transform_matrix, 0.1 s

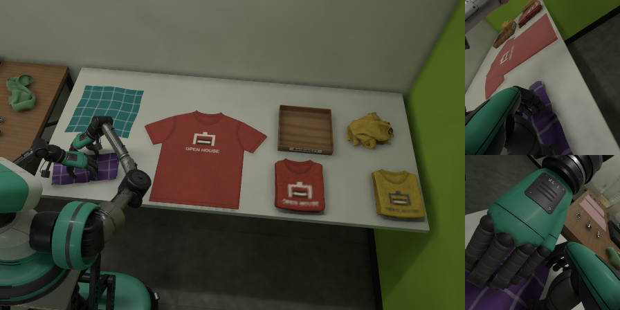R 530 15 826, -1 2 -100, -25 97 3, 64, tips 15 8 124, 21 86 125, 4 86 126, -12 87 122, -28 89 109. L 436 -3 825, 1 -2 -100, -25 97 -2, 64, tips 15 -7 124, 21 -86 125, 4 -86 126, -13 -87 122, -28 -88 109. Base. Camera -387 -666 2262, 57 4 -82, 10 -99 2
right matrix: -0.969 -0.248 -0.013 0.530 -0.248 0.968 0.023 0.015 0.006 0.025 -1.000 0.826; gripper: 0.064; thumb: 0.015 0.008 0.124; index: 0.021 0.086 0.125; middle: 0.004 0.086 0.126; ring: -0.012 0.087 0.122; little: -0.028 0.089 0.109
left matrix: -0.968 -0.252 0.010 0.436 -0.252 0.968 -0.020 -0.003 -0.005 -0.022 -1.000 0.825; gripper: 0.064; thumb: 0.015 -0.007 0.124; index: 0.021 -0.086 0.125; middle: 0.004 -0.086 0.126; ring: -0.013 -0.087 0.122; little: -0.028 -0.088 0.109
base: 0.000 0.000 0.000

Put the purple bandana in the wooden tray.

right matrix: -0.969 -0.248 -0.012 0.529 -0.248 0.968 0.024 0.015 0.005 0.026 -1.000 0.815; index: 0.021 0.087 0.125; middle: 0.004 0.086 0.125; little: -0.027 0.089 0.109
left matrix: -0.968 -0.252 0.012 0.436 -0.252 0.968 -0.021 -0.003 -0.006 -0.023 -1.000 0.815; index: 0.021 -0.087 0.126; ring: -0.012 -0.087 0.122; little: -0.027 -0.089 0.109
